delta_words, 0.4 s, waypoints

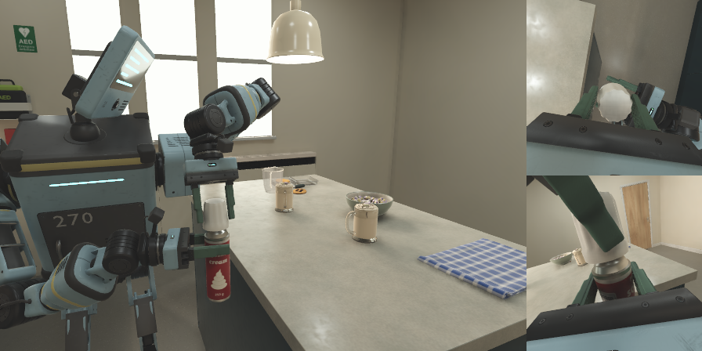R -91 289 658, 98 -1 18, 18 1 -98, 54. L -104 223 652, 13 93 -34, -93 0 -36, 57. Camera 436, 0 20 98, 100 1 0

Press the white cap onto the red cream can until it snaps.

R up 1 close 10 L right 2 down 20 near 1 close 10
